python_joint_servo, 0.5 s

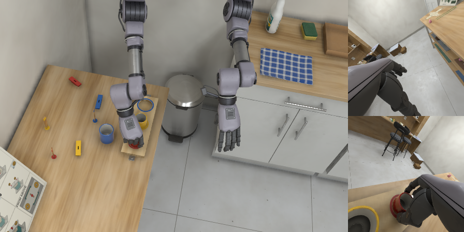R joints 15 4 54 26 -36 -35, 516 -268 35, -1 0 -100, 95 32 -1, 25, tips 15 18 124, 23 72 126, 5 45 62, -12 43 55, -28 40 51. L joints 27 -13 63 164 54 -172, 621 29 202, 0 0 -100, -100 0 0, 96, tips 15 12 123, 26 -105 124, 5 -106 125, -16 -106 122, -40 -102 103. Torso joints 714. Base. Camera 1383 -379 1452, -56 16 -81, 15 98 10
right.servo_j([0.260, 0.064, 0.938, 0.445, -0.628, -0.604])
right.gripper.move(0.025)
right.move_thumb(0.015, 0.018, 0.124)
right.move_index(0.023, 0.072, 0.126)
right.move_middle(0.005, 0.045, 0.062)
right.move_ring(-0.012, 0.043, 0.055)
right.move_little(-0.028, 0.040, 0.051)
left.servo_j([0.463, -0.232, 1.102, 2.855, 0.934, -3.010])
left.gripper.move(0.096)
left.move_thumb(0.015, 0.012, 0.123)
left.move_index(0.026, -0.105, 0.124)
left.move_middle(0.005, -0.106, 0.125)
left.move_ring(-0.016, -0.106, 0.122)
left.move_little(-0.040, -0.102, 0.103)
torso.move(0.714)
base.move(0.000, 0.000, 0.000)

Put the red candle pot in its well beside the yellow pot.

right.servo_j([0.254, 0.063, 0.951, 0.439, -0.635, -0.598])
right.gripper.move(0.027)
right.move_thumb(0.015, 0.017, 0.124)
right.move_index(0.023, 0.073, 0.126)
